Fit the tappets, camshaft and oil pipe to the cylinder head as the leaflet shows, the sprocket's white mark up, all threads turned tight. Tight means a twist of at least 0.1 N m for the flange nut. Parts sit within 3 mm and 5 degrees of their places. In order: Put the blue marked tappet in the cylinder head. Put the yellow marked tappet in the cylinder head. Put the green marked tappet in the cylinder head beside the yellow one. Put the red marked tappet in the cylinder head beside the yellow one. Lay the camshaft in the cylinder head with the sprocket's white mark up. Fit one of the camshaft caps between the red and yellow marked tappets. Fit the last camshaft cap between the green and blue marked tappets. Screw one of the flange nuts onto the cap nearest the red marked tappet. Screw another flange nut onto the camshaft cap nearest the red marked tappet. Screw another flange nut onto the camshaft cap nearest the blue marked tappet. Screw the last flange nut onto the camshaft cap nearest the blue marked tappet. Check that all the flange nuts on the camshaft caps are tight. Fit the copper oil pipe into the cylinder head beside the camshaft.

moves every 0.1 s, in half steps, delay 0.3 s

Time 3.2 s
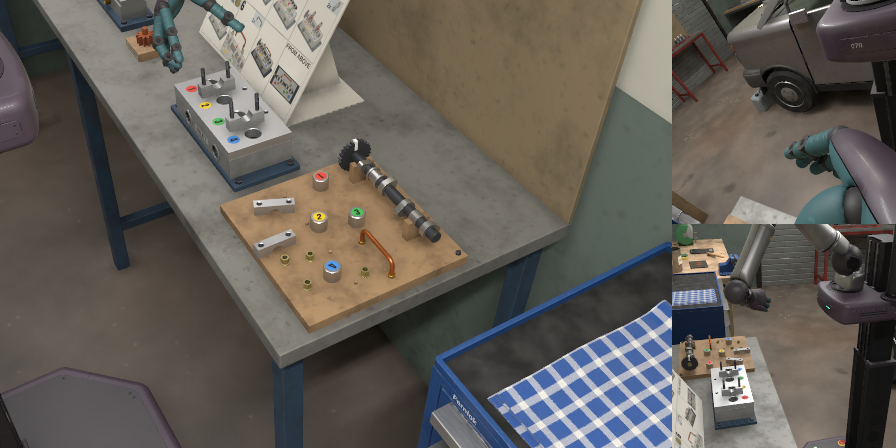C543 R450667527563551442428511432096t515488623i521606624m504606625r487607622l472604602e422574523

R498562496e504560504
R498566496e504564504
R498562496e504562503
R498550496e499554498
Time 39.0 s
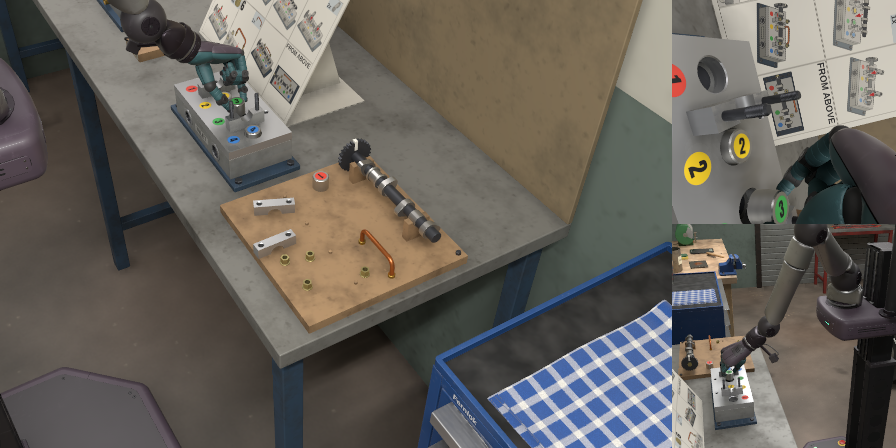C543 R454722568542586471556500583013t515527624i515566625m507545563r490542556l478541551e386595553

R499520498
R499516498
R500512496t501515496i502486496
R500506496t501505499i501495499
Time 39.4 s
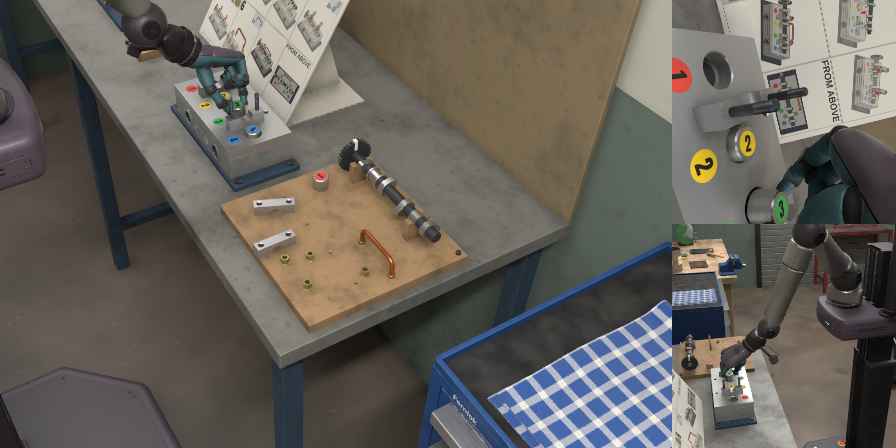C543 R454724567542586471556500583013t515527624i515566625m507545563r490542556l478541551e387596554

Rt500499500i500501500
Rt500497500i500503500
Rt500495500i500504500
hold
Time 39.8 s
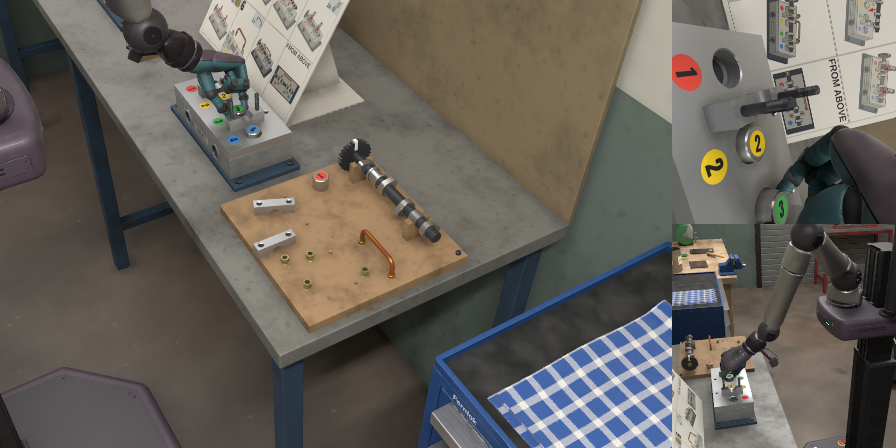C543 R454726567542586471556500583014t515527624i515566625m507545563r490542556l478541551e388598555

Ri500503500m500499503r500499502l500499501
Rm500499506r500499504l500499503
Rm500500506r501497505
Ri500501500m499500506r500499506l501499506
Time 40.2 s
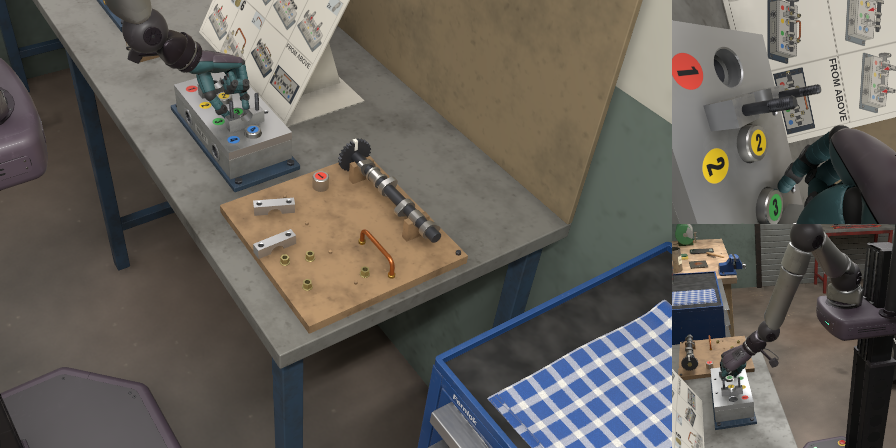C543 R454727567542586471556500583020t515522624i515570625m507545563r490542556l478541551e388598555

Rm499500506
Rm500500502r500501503l501499504
Rm500500502r500500502
Rr500500502l500500501
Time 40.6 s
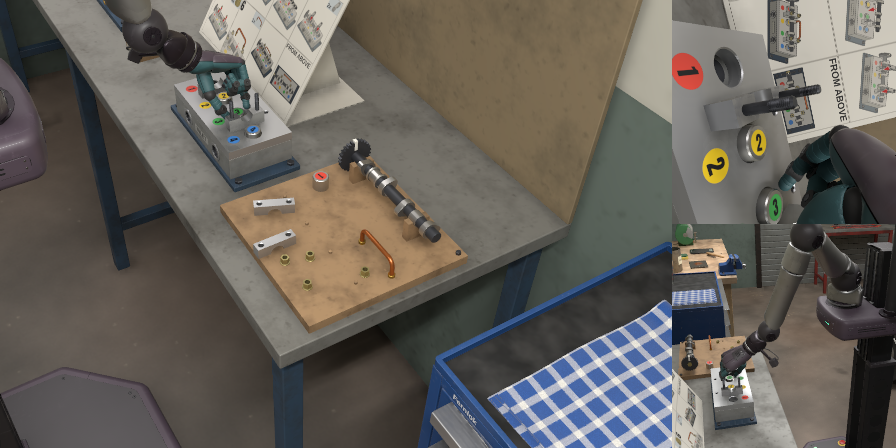C543 R454727567542586471556500583022t515521624i515572625m507544570r490540562l478540555e388598555

Rm500500502l500500501
R499496498
R499478498
R501452497t499496500i500503500
R508414489
R521390479500496500500t500497500
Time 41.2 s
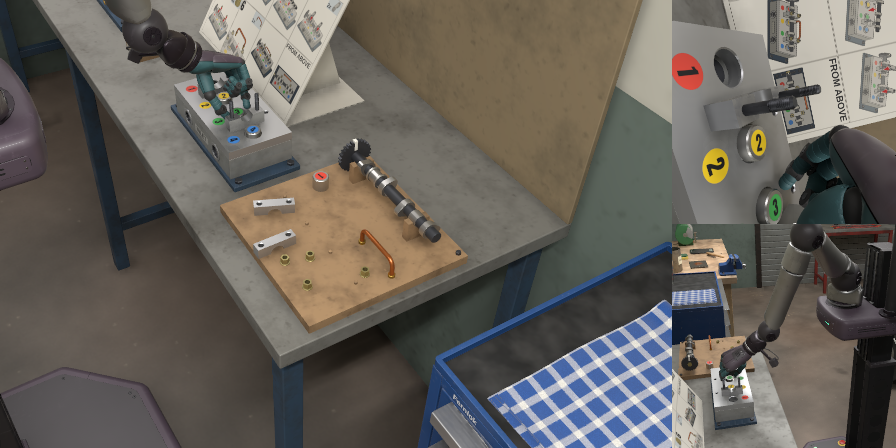C543 R454727567542586471556500583022t515521624i515573625m506543574r490540566l479539560e388598555

R550402453500494500500
R580436427500494500500
R603488406500494500500
R611530400500494500500
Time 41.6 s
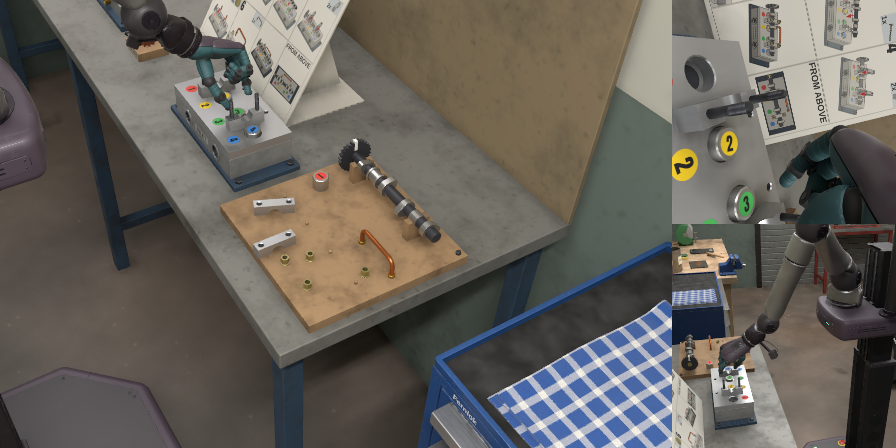C543 R455719567543586471556500583027t515518624i515576625m506544574r490540566l479539560e385590550

R611558400502494499500
R608576402502494499500
R603582406
R595582413502496499500
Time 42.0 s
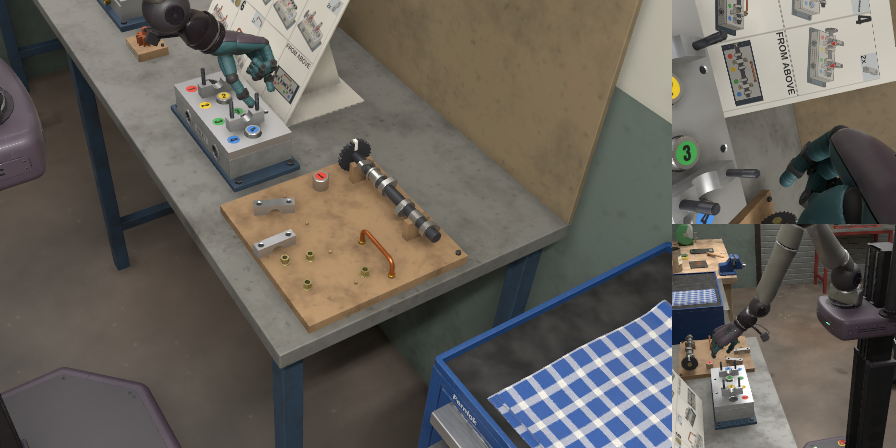C543 R469711555544586472553500585027t515518624i515576625m506544574r490540566l479539560e399584538

R574574429
R550560448500496500500
R528538471
R513520485500498500500
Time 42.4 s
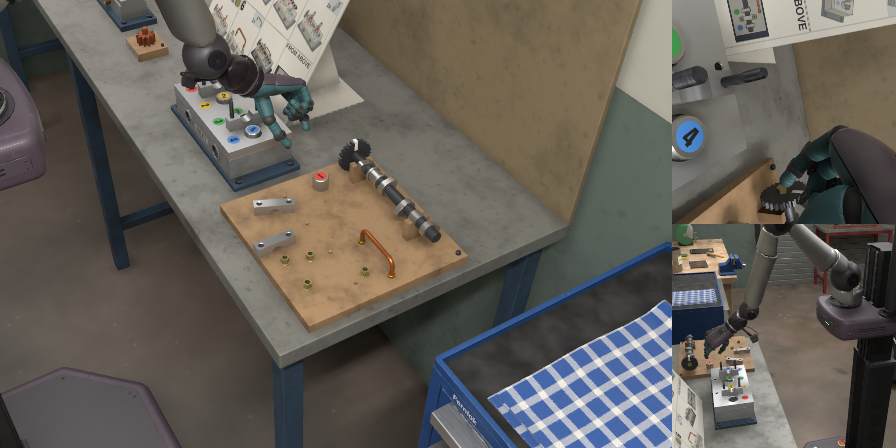C543 R483721543544586473551500586027t515518624i515576625m506544574r490540566l479539560e421594530

hold
hold
hold
R499498498
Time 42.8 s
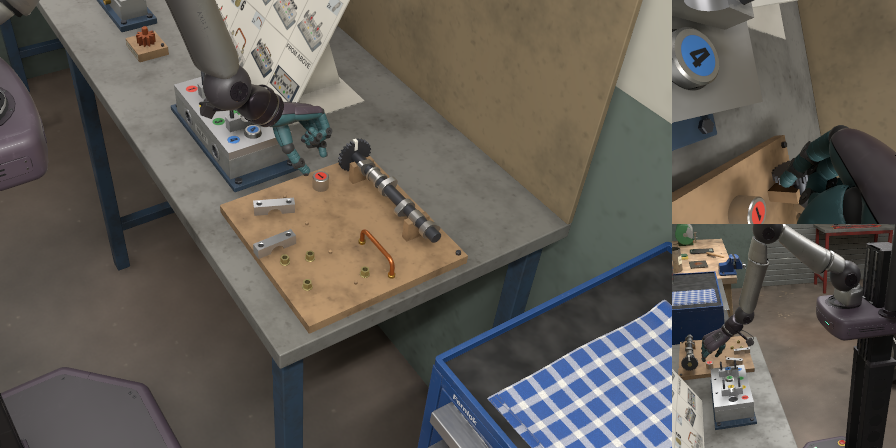C543 R492730535545586474549500587027t515518624i515576625m506544574r490540566l479539560e430601526

R499500498
R504508496
R510520493
R511528490
R512532492t500506500i500494500
R507530492t499512500i500488500
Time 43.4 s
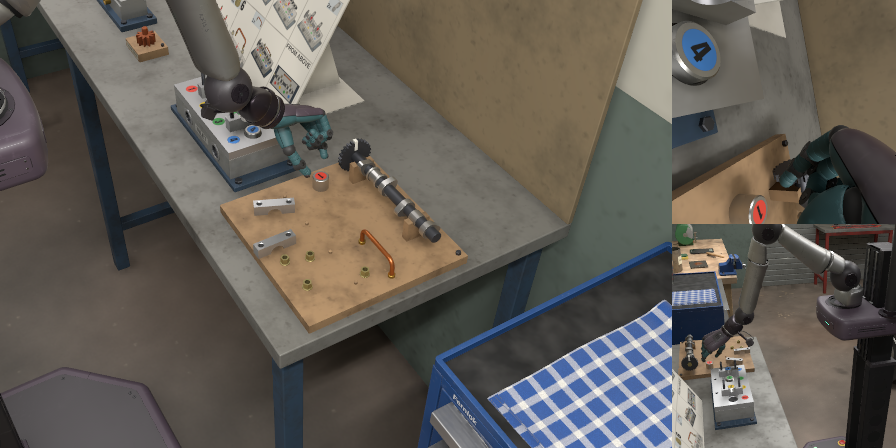C543 R492731535545586474550500587027t515518624i515576625m506544574r490540566l479539560e431601526

R506528495t499512500i500488500
Rt500505499i501495499m500500499l500500499
R500512496t501506498i501494498m500500498r500500498l500500498
Rt502508498i501493498m500500497r500500497l501500497
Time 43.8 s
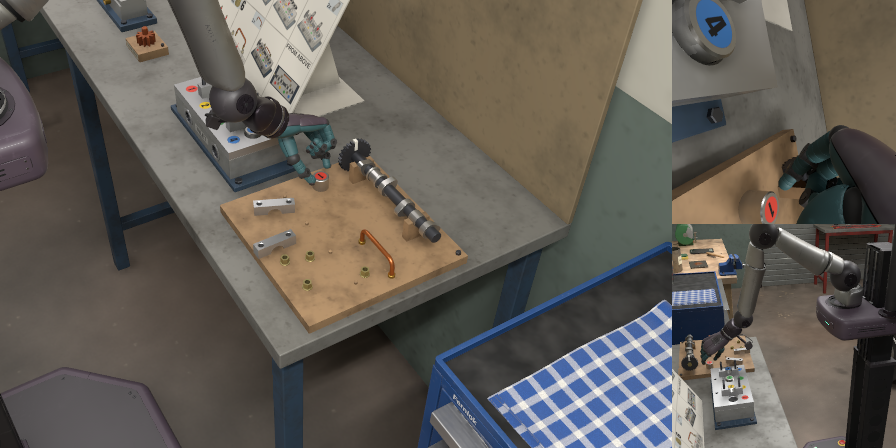C543 R494736534545586474550500587019t515523624i515570626m506544574r490540566l479539560e433606526

Rt502510498i501490498m500500497r500500497
Rt502511498i501490498m500500497r500500497l501501498
R499498498t502512498i501488498m500500497l500501498
R499486498t503513497i502487497m500500497r500501498
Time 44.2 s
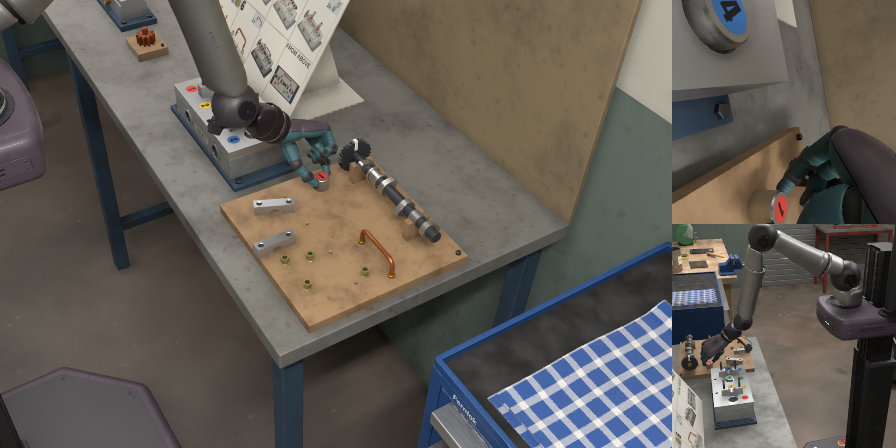C543 R495738534545586474550500587014t514526624i515567625m506544572r490540564l479539558e435608526

R499470498t502514497i502486496m500500497r500501498l500501498
R499458498t502515496i502485495m500500497r500501498
R498454496t501511497i502489497m500500497r500501497l500501498
R498466496t501509498i502492498m500500497l500501498
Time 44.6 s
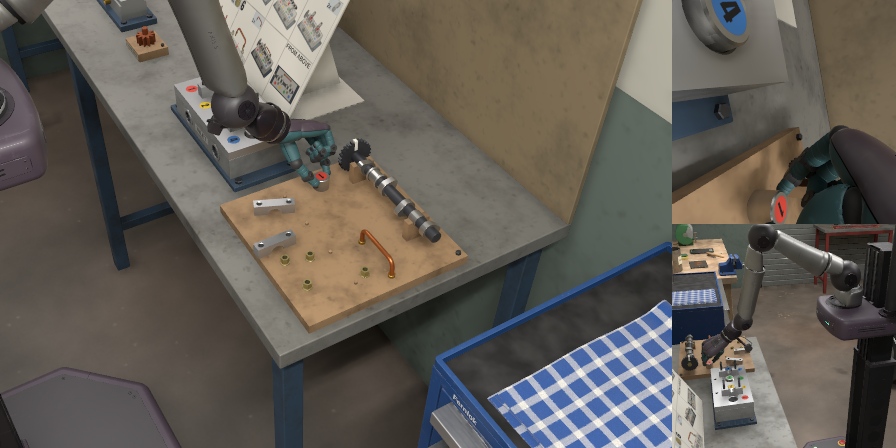C543 R494738534545586474550500587013t514527624i515567626m507544569r490540561l479540555e434608526

Rm500501498r500501497
Ri501492498m500501498l500500498
hold
hold
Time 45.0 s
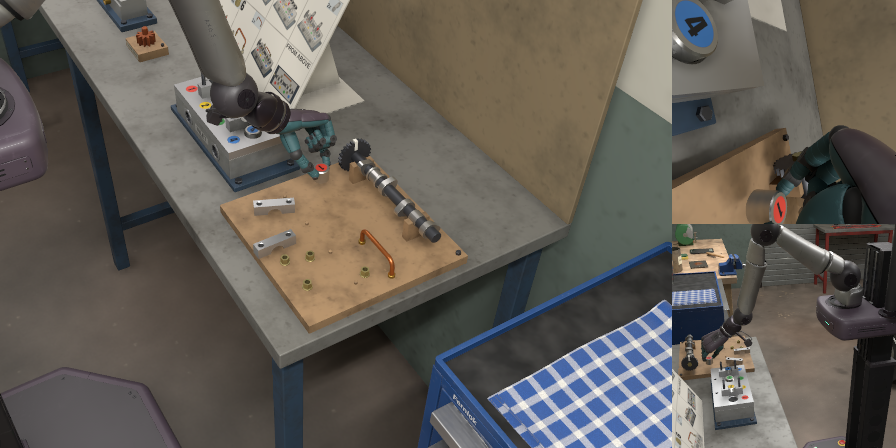C543 R494732533545586474550500587014t515526624i515566625m507544565r490542558l478541553e432602525

hold
hold
R497498499
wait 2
R496478502
R494454505
R480422519500502500500
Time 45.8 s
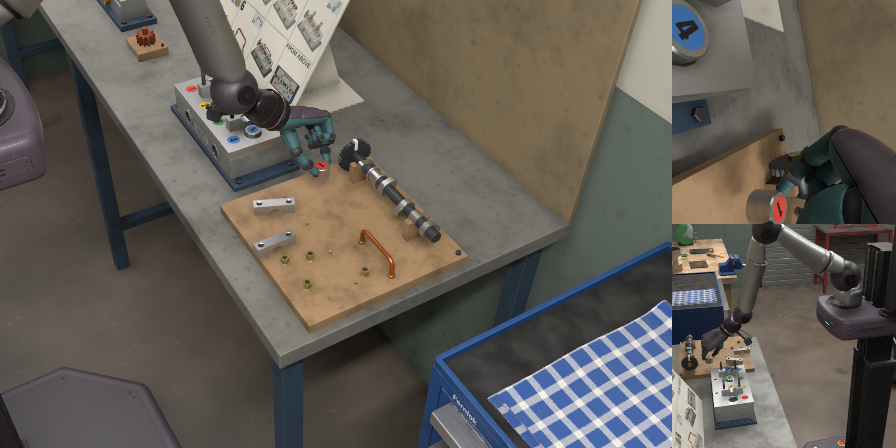C543 R495731533545586474550500587014t515526624i516567625m507545563r490542556l478541551e432602524

R463398538
R438394564500504500500
R418402586
R403420602500504500500t501512497i501489497
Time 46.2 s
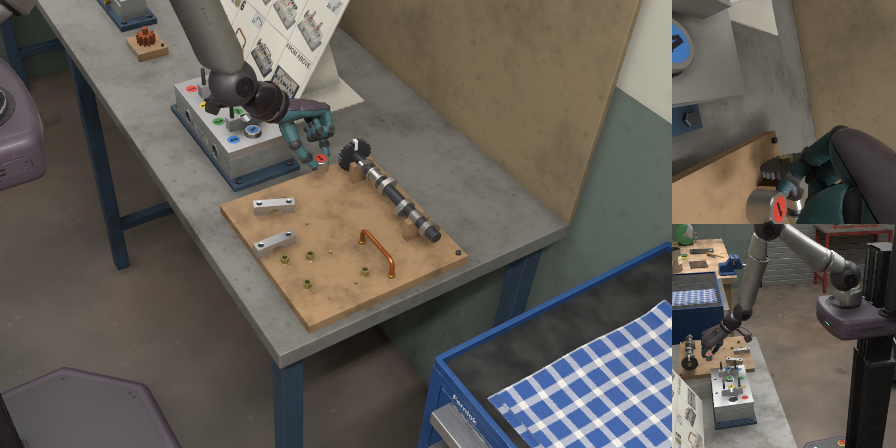C543 R494727534545586474550500587014t515526624i516567625m507545563r490542556l478541551e429597524

R394434611500504500500t501514497i501487497
R390446615t502516496i502485496
R386454617500504500500t502517495i503483495
R384460618t502519494i503481494
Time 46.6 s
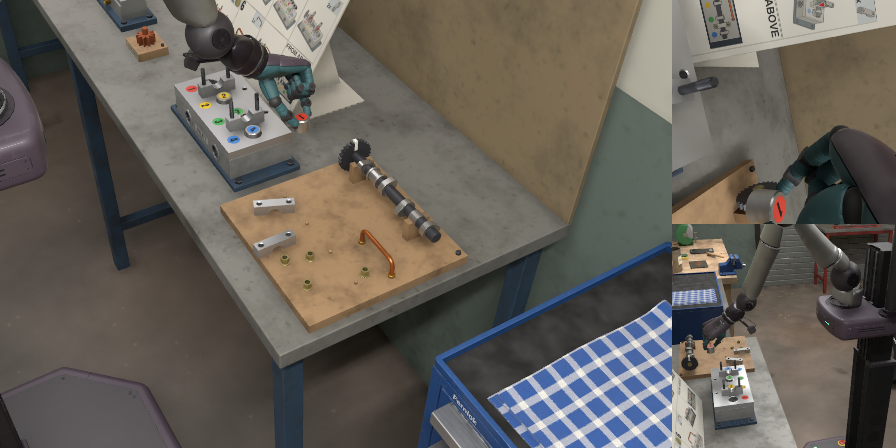C543 R483711546545585473551500586014t515526624i515567625m507545563r490542556l478541551e412585528

R385464620500504500500t502520494i503480493
R384474622
R384488622502504499500r499501499
R387516619
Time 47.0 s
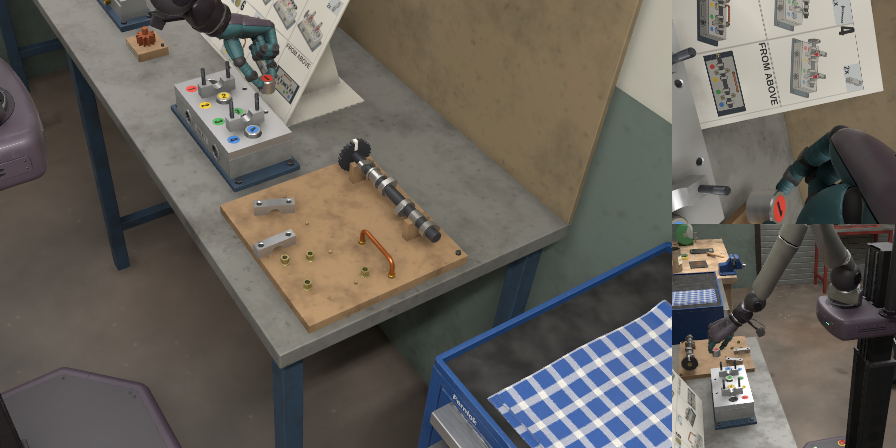C543 R467703563544585472553500585013t516528624i515567625m507545563r490542556l478541551e389581540

R394546611502504499500
R416580587
R441604561500504500500
R467602532t501514496i502487496
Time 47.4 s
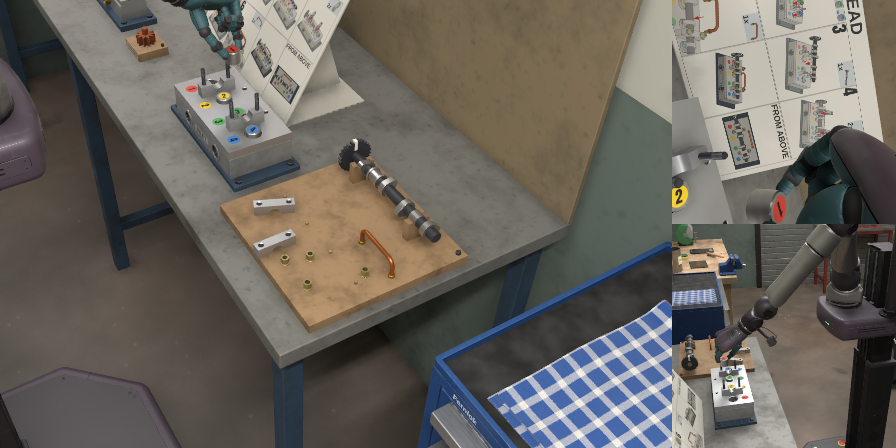C543 R452701579543586471555500584013t516527624i515566625m507545563r490543556l478541551e360589550

R484584512t500508498i501492498
R492554502t500509498i501490498
Rt500508498i501491498
hold
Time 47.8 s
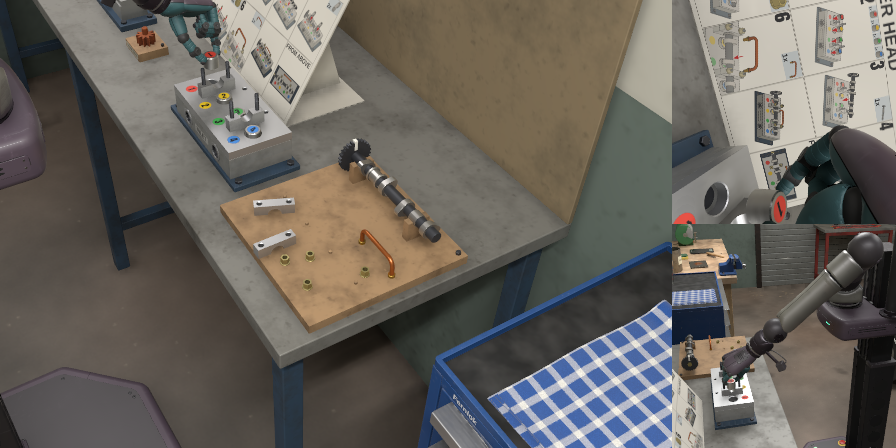C543 R439715594543585471556500583013t516527624i515567625m507545563r490543556l478542551e344608560

Rt501509498
hold
hold
hold
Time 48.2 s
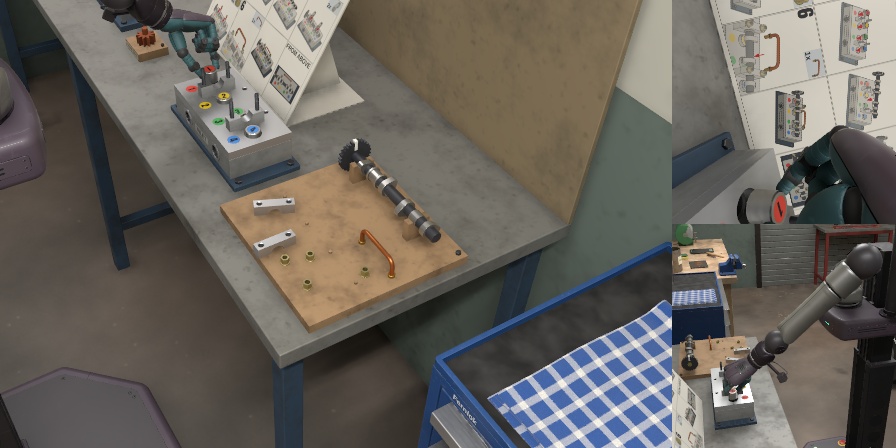C543 R438721594543586471557500582014t515527624i515567625m507545563r490543556l478542551e344613563

R501498497
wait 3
R500500496
R499504494
R499510494
R500514496
R501520497
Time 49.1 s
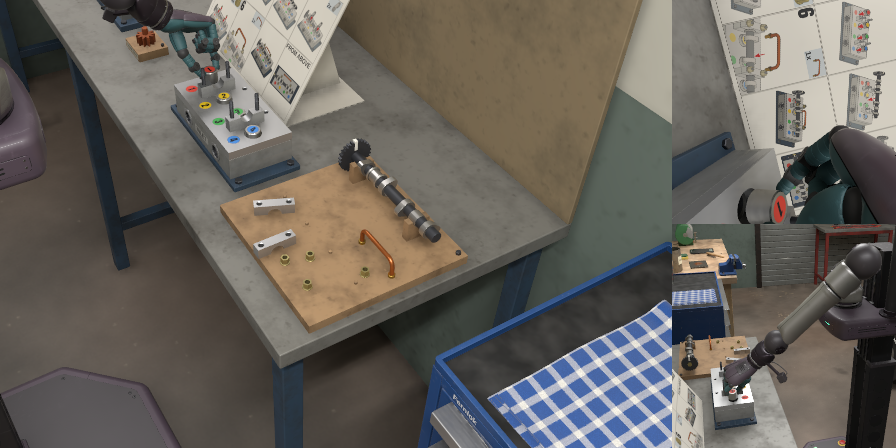C543 R438722594543586471557500582014t515527624i515567625m507545563r490543556l478542551e345613563

R501522497
R501520497
Rt500508498i501493498
R501508497t500503500i500497500
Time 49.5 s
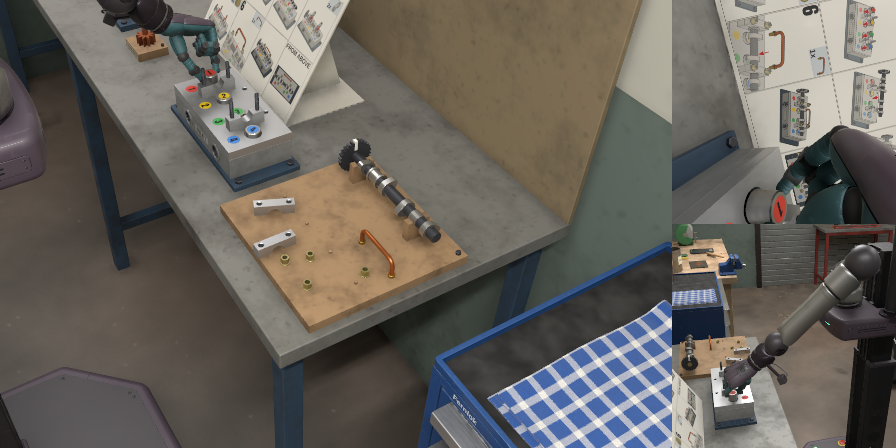C543 R438724594543586471557500582014t515527624i515567625m507545563r490543556l478542551e345614563

Rt500499500i500501500
Rt500497500i500503500
Rt500495500i500505500
hold
